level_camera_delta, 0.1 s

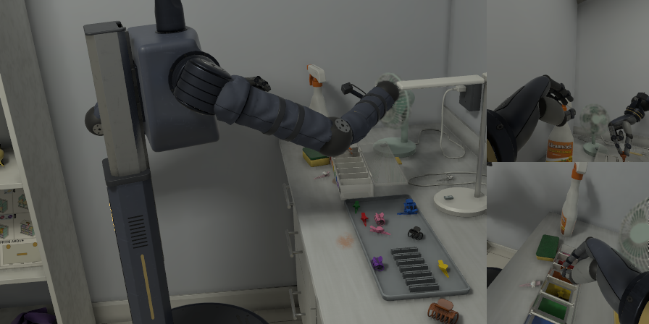R 257 658 1645, -42 91 1, 2 0 100, 0, tips 15 37 125, 16 55 126, 6 44 65, -10 42 57, -22 41 52. L 28 521 1758, 98 13 -16, -20 86 -48, 15, tips 15 -32 124, 21 -62 125, 4 -62 125, -13 -62 121, -28 -64 109. Base. Camera 753, -3 39 92, 100 8 0

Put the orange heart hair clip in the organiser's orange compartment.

R502519500500500500500t501510497i501491497m500500500r500500500l501499500 L500500500500500500501t501500500m500500500l500500500 B500500500
